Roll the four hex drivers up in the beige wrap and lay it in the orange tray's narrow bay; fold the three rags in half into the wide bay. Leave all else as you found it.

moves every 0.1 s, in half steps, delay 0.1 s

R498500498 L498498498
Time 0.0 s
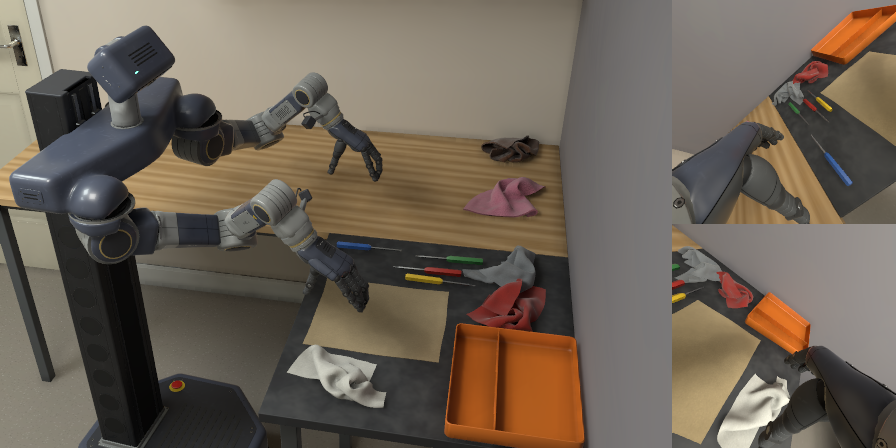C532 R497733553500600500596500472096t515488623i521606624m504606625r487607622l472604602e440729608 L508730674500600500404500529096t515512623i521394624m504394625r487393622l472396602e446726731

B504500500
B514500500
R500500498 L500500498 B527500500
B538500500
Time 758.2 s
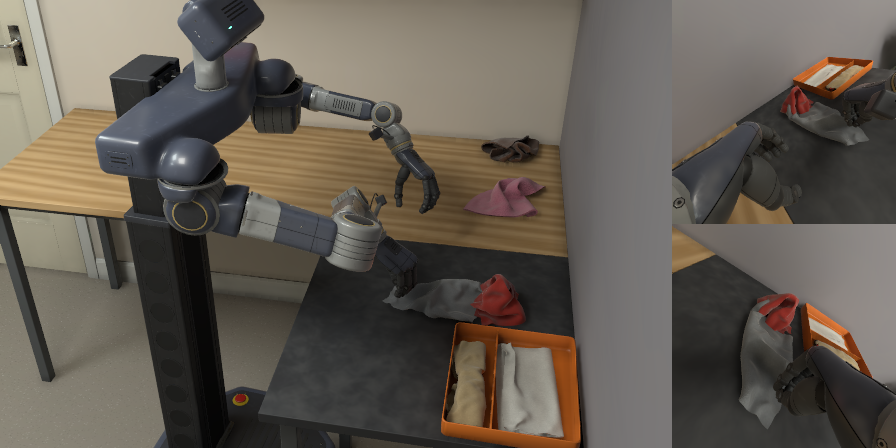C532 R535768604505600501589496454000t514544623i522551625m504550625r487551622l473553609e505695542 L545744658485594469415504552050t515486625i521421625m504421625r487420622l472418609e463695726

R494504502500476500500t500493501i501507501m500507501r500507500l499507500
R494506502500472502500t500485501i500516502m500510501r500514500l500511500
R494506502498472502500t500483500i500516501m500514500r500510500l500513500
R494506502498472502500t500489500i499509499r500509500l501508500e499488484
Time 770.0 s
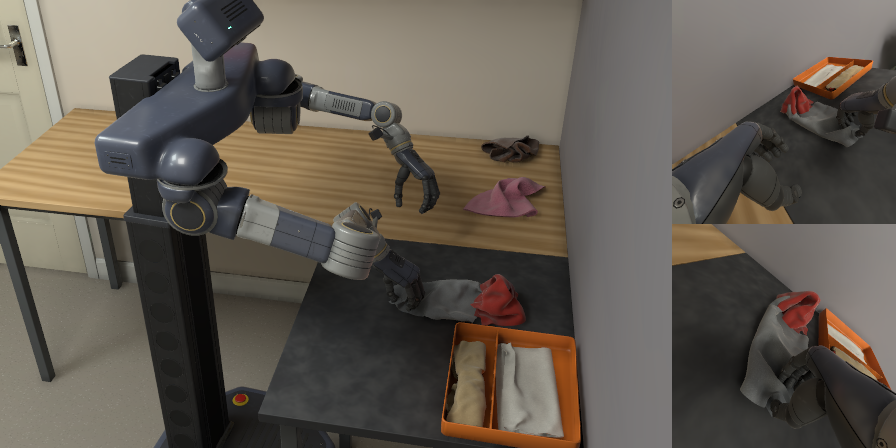C532 R536776603502600500596498472024t515527624i521566626m504566626r487566622l472569609e504696538 L544744658485594469415504552050t515486625i521421625m504421625r487420622l472418609e463695726

Rt501510497i499492498m500496499r500493500l500492500
Rt502517495i499489497m500494498r500494500l500494500
Rt501512497i500493499m500496499r500496500l500496500
Rt500503500i500498500
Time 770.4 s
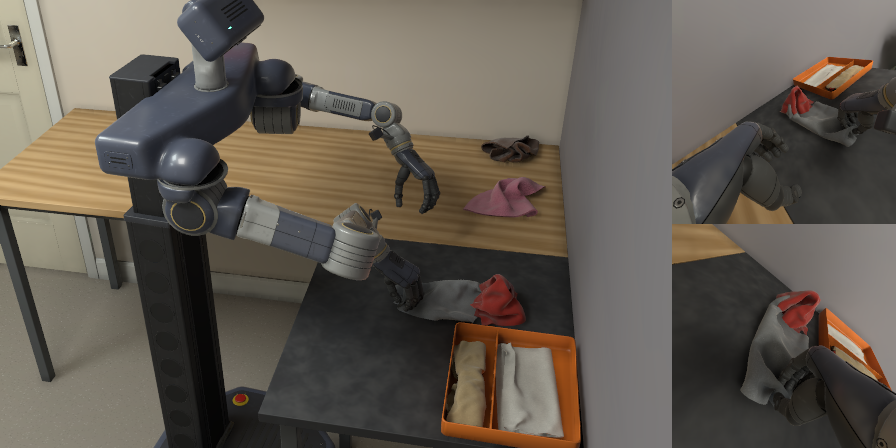C532 R536776603502600500596498472005t516539621i520557623m504560624r487559622l472561609e504696538 L545744658485594469415504552050t515486625i521421625m504421625r487420622l472418609e463695726

Rt499497501r500497500l500497500
Rt499496502m500499501
Ri500501501r500498500l501498500
Rt500496501r500498500l501498500
Rt500497501r500498500
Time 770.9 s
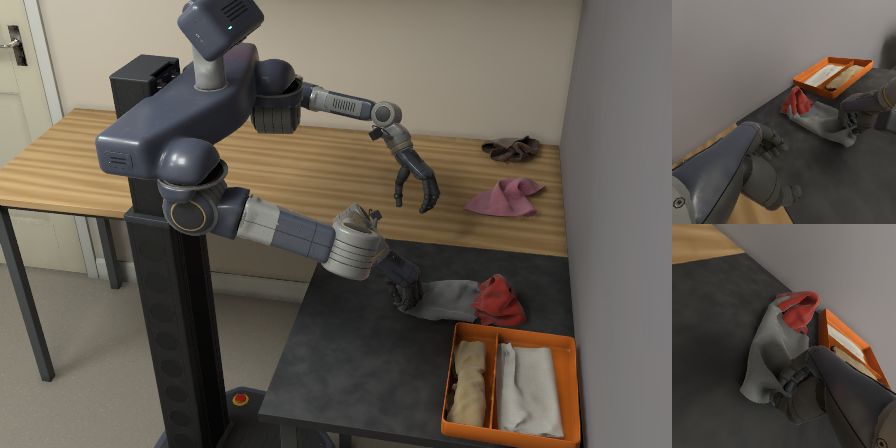C532 R536776603502600500596498472006t515537623i521557624m504559624r487556622l472558609e504696538 L545744658485594469415504552050t515486625i521421625m504421625r487420622l472418609e463695726

Rl500498500
Rt500497501
Rr500499500
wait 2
Rt500502500i500498500m500498500
Rt501508497i500495498m500497499
Rt502515495i500491497m500495498
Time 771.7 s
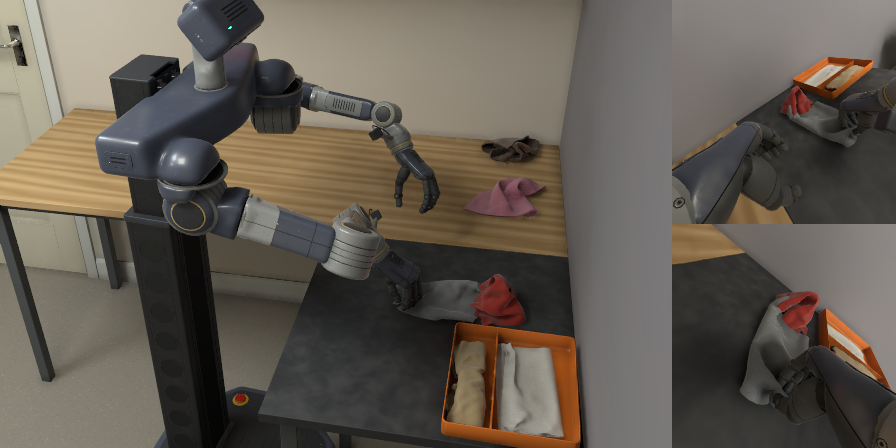C532 R536776603502600500596498472006t515536623i521556625m504558625r487553622l473555609e504696538 L545744658485594469415504552050t515486625i521421625m504421625r487420622l472418609e463695726

Rt501515494i500491497m500495498r500499500l500499500
Rt501513495
Rt501513495
Rt501514495r500499500l500499500
Ri499492497m501496499
Rl500499500
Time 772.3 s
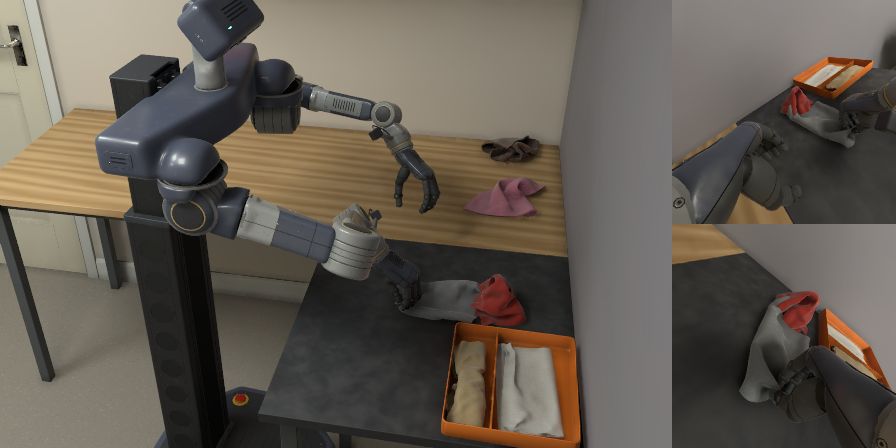C532 R536776603502600500596498472001t516539622i521554624m504556624r487552622l472554609e504696538 L545744658485594469415504552050t515486625i521421625m504421625r487420622l472418609e463695726

Rt501514495i499491497r500499500
Rm500496499l500499500
Rt501515495
Rt501515494i499490496m500495498r500499500l500499500
Rt501516494
Rl500499500
hold
R498500498
R498490498
R500476498r500499500
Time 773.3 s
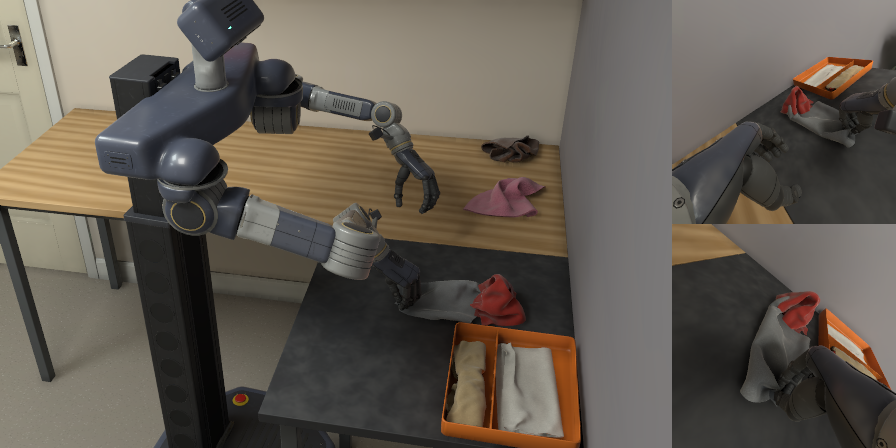C532 R536776603502600500596498472000t516539623i520554625m504554624r487550622l472551609e504696538 L545744658485594469415504552050t515486625i521421625m504421625r487420622l472418609e463695726

R500468498
R500466498e504480498
R500466500e504480498
R502466500e504480500
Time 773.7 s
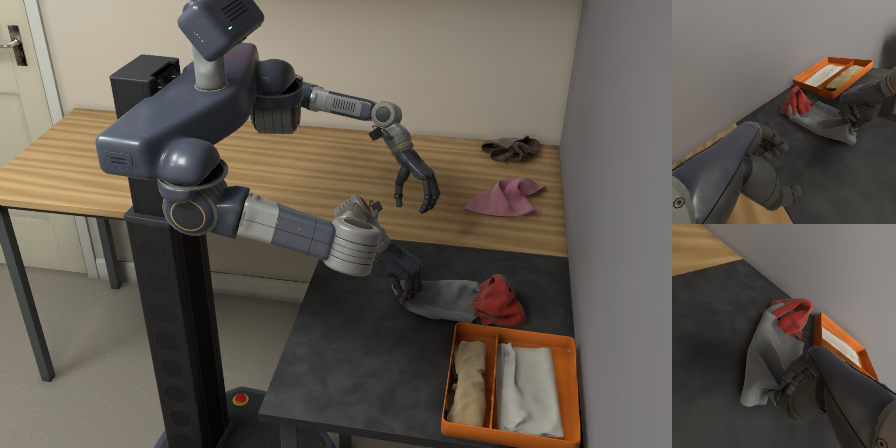C532 R537769603502600500596498472000t516539623i520554625m504554624r487549622l472551609e505693537 L545744658485594469415504552050t515486625i521421625m504421625r487420622l472418609e463695726

R502466498
R500468498
R500468498
R500470498
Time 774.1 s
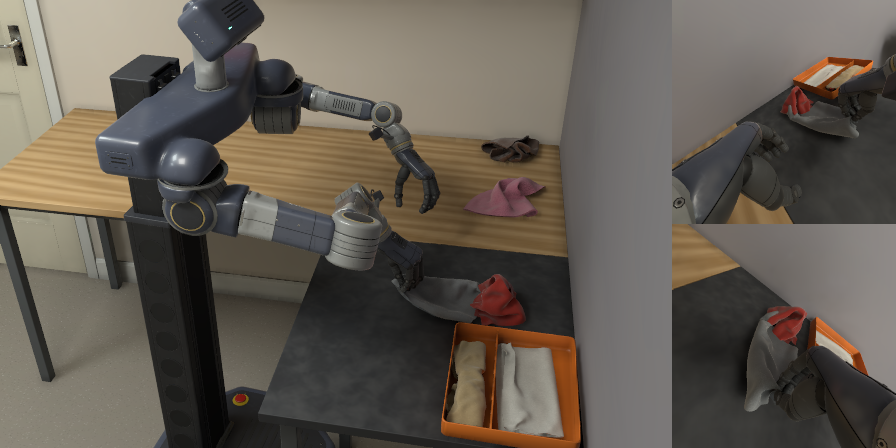C532 R537762603502600500596498472000t516539623i520554625m504554624r487549622l472551609e505689536 L545744658485594469415504552050t515486625i521421625m504421625r487420622l472418609e463695726

R498482500
R498494500
hold
hold
R500480500
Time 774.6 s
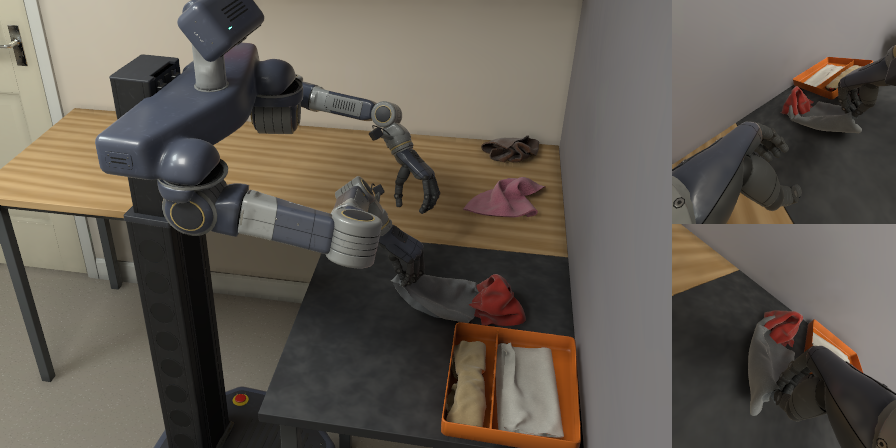C532 R537759603502600500596498472000t516539623i520554625m504554624r487549622l472551609e505688535 L545744658485594469415504552050t515486625i521421625m504421625r487420622l472418609e463695726

R504460502500498500500e502476498
R506452502e502470496
R506452502500496498500e502470498
R508454503
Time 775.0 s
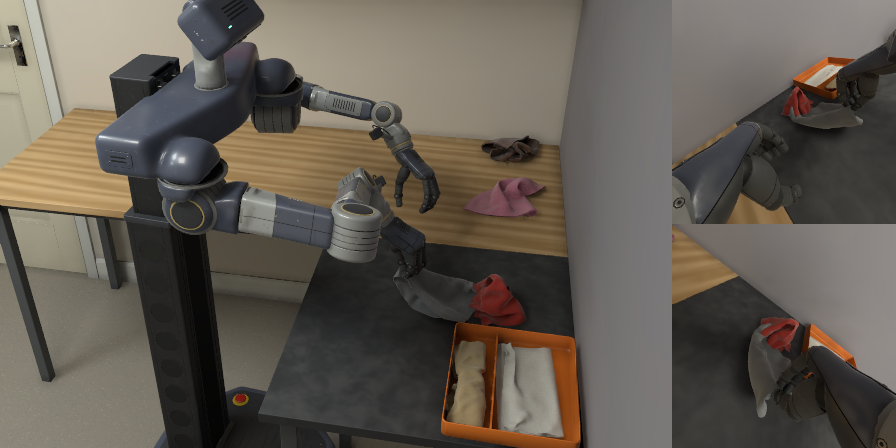C532 R538754604502600500596498473000t516539623i520554625m504554624r487549622l472551609e506684535 L545744658485594469415504552050t515486625i521421625m504421625r487420622l472418609e463694726

R508454503500496498500
R508454501
R510454501500496500500i500489496
R512454499500496500500
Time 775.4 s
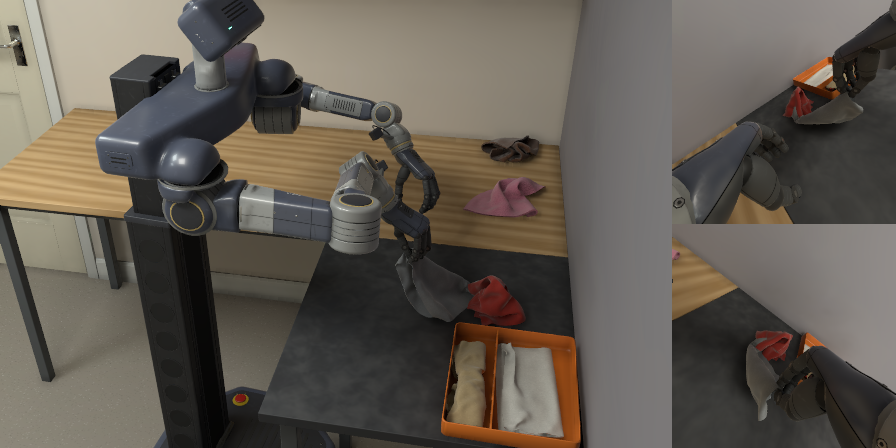C532 R541742605503600500597497475000t516539623i520554625m504554624r487549622l472551609e506678534 L545744658485594469415504552050t515486625i521421625m504421625r487420622l472418609e463695726

R512454499500496498500e498474496
R512454501500494498500e498470498
R514454501500494498500
R516454499500494498500
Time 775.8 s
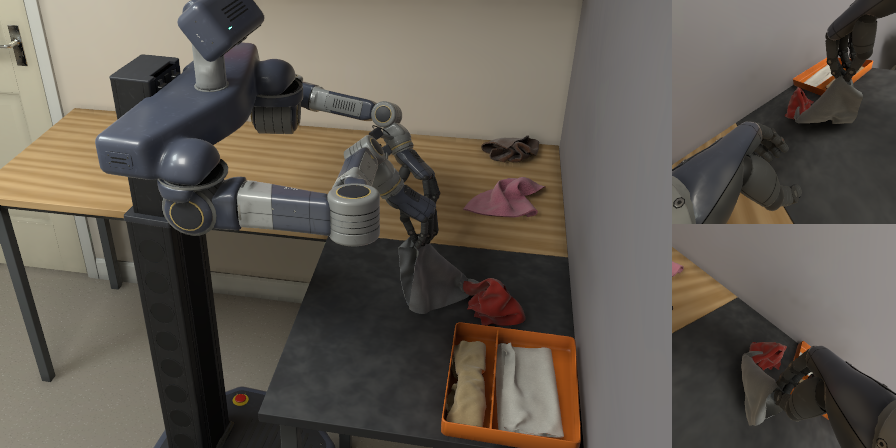C532 R544733605504600500598496479000t516539623i520554625m504554624r487549622l472551609e505673533 L545744658485594469415504552050t515486625i521421625m504421625r487420622l472418609e463695726

R516454497498494498500
R516452497500494498500
R516458497500494500500e496478498
R510474499
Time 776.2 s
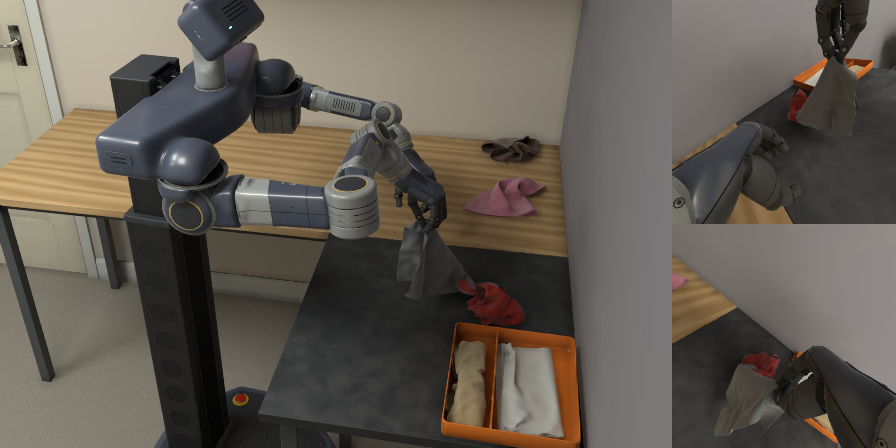C532 R548722605505600499599495484000t516540623i520554625m504554624r487549622l472551609e505669532 L545744658485594469415504552050t515486625i521421625m504421625r487420622l472418609e463695726

hold
hold
hold
hold
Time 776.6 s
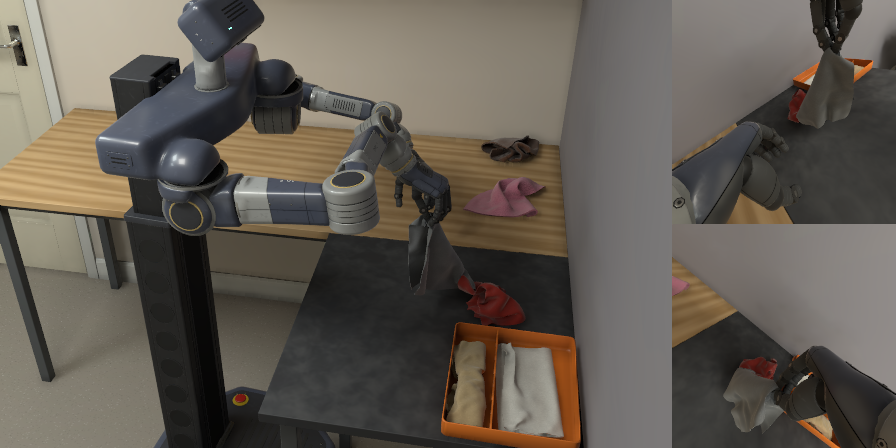C532 R550719605505600499599495485000t516540623i520554625m504554624r487549622l472551609e504667532 L545744658485594469415504552050t515486625i521421625m504421625r487420622l472418609e463695726

hold
hold
hold
hold
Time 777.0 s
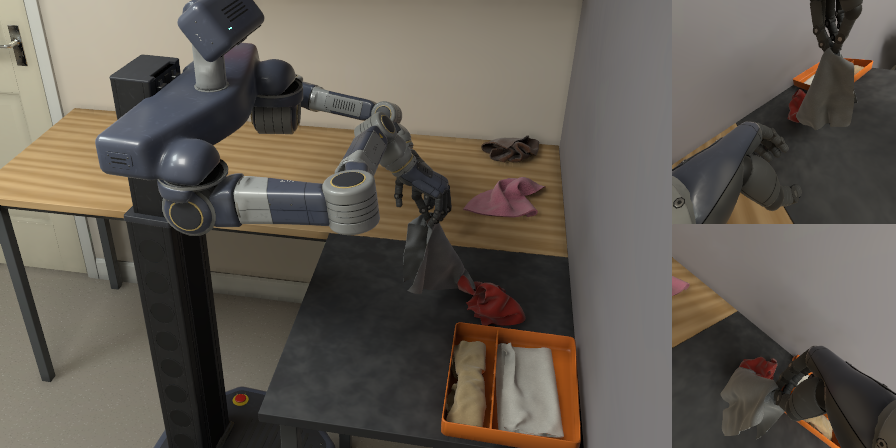C532 R550719605505600499599495485000t516540623i520554625m504554624r487549622l472551609e504667532 L545744658485594469415504552050t515486625i521421625m504421625r487420622l472418609e463695726

hold
hold
hold
hold
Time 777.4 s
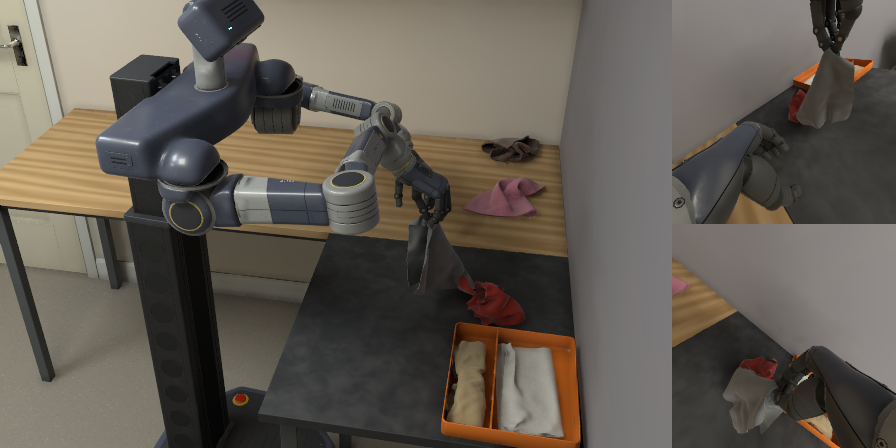C532 R550719605505600499599495485000t516540623i520554625m504554624r487549622l472551609e504667532 L545744658485594469415504552050t515486625i521421625m504421625r487420622l472418609e463695726

hold
hold
hold
hold
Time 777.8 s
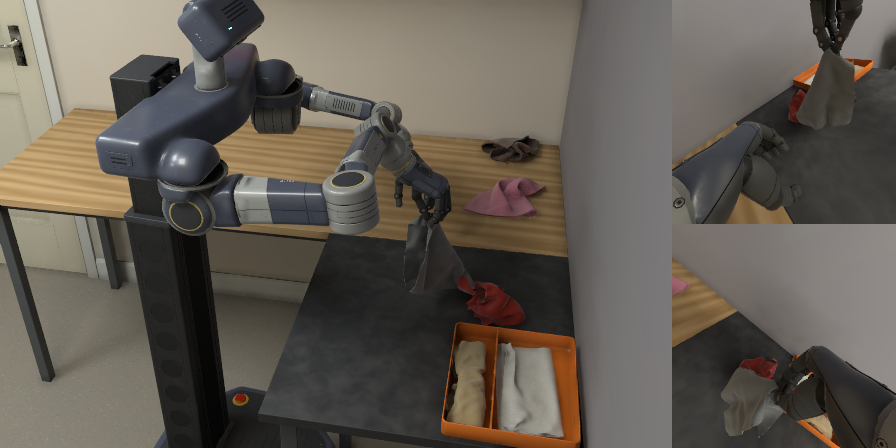C532 R550719605505600499599495485000t516540623i520554625m504554624r487549622l472551609e504667532 L545744658485594469415504552050t515486625i521421625m504421625r487420622l472418609e463695726

hold
hold
hold
hold
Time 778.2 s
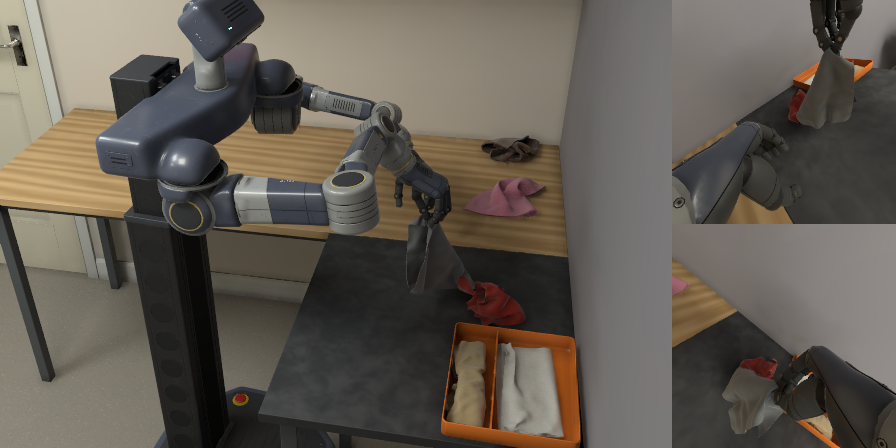C532 R550719605505600499599495485000t516540623i520554625m504554624r487549622l472551609e504667532 L545744658485594469415504552050t515486625i521421625m504421625r487420622l472418609e463695726

hold
hold
hold
hold
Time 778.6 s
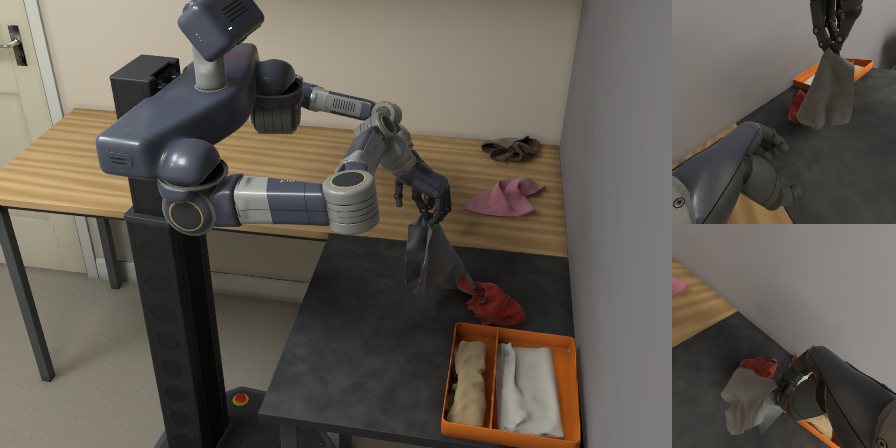C532 R550719605505600499599495485000t516540623i520554625m504554624r487549622l472551609e504667532 L545744658485594469415504552050t515486625i521421625m504421625r487420622l472418609e463695726

hold
hold
hold
hold
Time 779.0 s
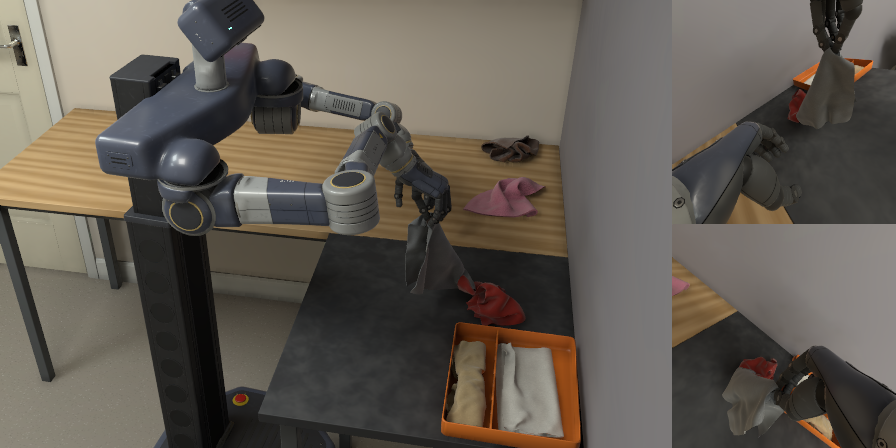C532 R550719605505600499599495485000t516540623i520554625m504554624r487549622l472551609e504667532 L545744658485594469415504552050t515486625i521421625m504421625r487420622l472418609e463695726

hold
hold
hold
hold
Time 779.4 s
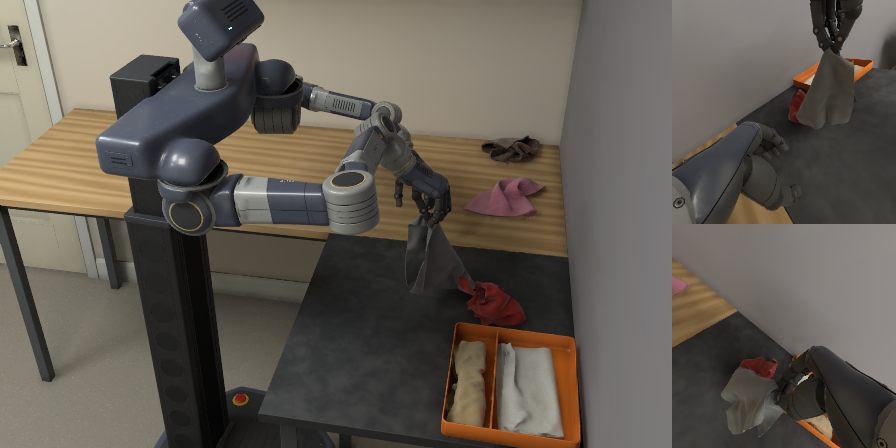C532 R550719605505600499599495485000t516540623i520554625m504554624r487549622l472551609e504667532 L545744658485594469415504552050t515486625i521421625m504421625r487420622l472418609e463695726

hold
hold
hold
hold
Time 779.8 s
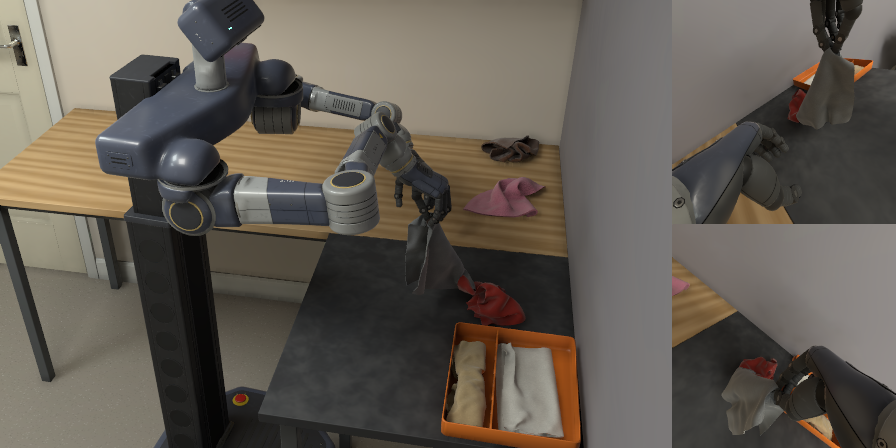C532 R550719605505600499599495485000t516540623i520554625m504554624r487549622l472551609e504667532 L545744658485594469415504552050t515486625i521421625m504421625r487420622l472418609e463695726

hold
R499510490500506498500
R500522480500512498500 L496498496
R498526474500514500500 L496500494
R498526474500514500500 L496500494502498498500
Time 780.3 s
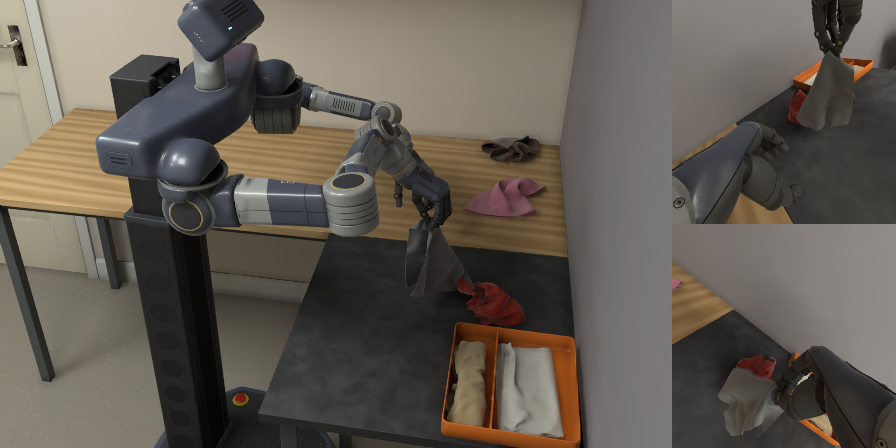C532 R550722603505600499598494481000t516540623i520554625m504554624r487549622l472551609e504668531 L544744657485594469415504552050t515486625i521421625m504421625r487420622l472418609e463695726

R500524476500512500500 L496500494
R498522476500510500500 L494500494
R498518474500510500500e497502490 L495500492
R498516472500508500500 L495500490502498500500
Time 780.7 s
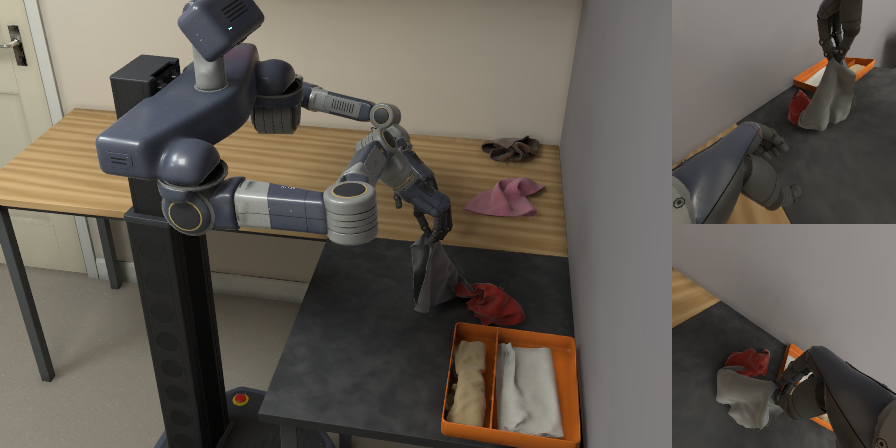C532 R550727598505600499596495472000t516540623i520554625m504554624r487549622l472551609e504671529 L544745656486594470414504551050t515486625i521421625m504421625r487420622l472418609e463694726

R500514470500506500500 L495500490502498498500
R500514470502504500500 L495500490502498498500
R500510470502504498500 L495500490502498498500
R498510470502504498500 L493500487502498498500
